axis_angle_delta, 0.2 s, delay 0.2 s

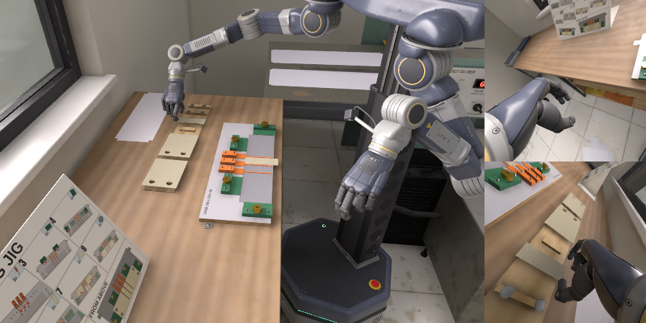R 509 -458 849, 0 0 -100, 55 84 0, 29, tips 15 17 107, 16 77 108, 6 43 74, -10 40 66, -22 40 59. L 341 339 997, 0 1 -100, -94 -34 0, 34, tips 15 -22 125, 24 -71 126, 6 -71 126, -10 -41 66, -21 -39 60. Base. Camera 825 786 1578, -34 -72 -60, -91 42 1

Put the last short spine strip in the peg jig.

right position: -0.1 -0.4 -1.5; gripper: 2.9; thumb: 0.0 0.0 0.0; index: 0.0 0.0 0.0; middle: 0.0 0.0 0.0; ring: 0.0 0.0 0.0; little: 0.0 0.0 0.0
left position: 0.0 0.0 0.0; gripper: 3.4; thumb: 0.1 0.0 0.0; index: 0.0 0.0 0.0; middle: 0.0 0.0 0.0; ring: 0.0 0.0 0.0; little: 0.0 0.0 0.0
base: 0.0 0.0 0.0
